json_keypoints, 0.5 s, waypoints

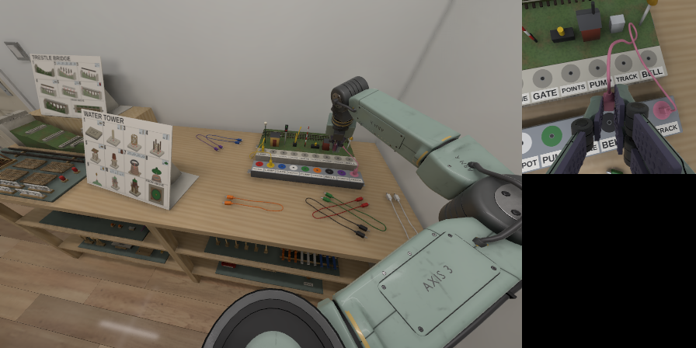R 848 -184 155, 42 -17 -89, -23 -97 8, 11. Base. Camera 238 13 532, 72 11 -68, 15 -99 0
{"arm": {"points": [798.2, -164.0, 261.7, 851.7, -169.5, 153.3, 844.6, -199.4, 155.7]}, "base": [0.0, 0.0, 0.000]}

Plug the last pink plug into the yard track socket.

{"arm": {"points": [815.6, -237.8, 209.3, 907.3, -229.1, 131.7, 907.1, -249.1, 131.8]}, "base": [-0.1, -0.1, 0.000]}
